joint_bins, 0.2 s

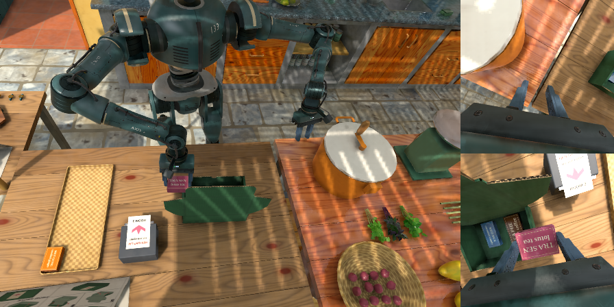R joints 97 40 -115 105 77 -68 88, 478 -188 173, 19 -7 -98, -34 -94 0, 73. L joints 82 72 -90 111 75 -73 42, 458 341 210, 25 0 -97, 0 -100 0, 36. Torso joints 489. Base. Camera 934 -288 1023, -49 31 -81, 38 92 12

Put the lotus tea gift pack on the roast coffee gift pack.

115 101 132 104 125 131 132 146 128 128 128 128 128 128 128 84 128 128 128 128
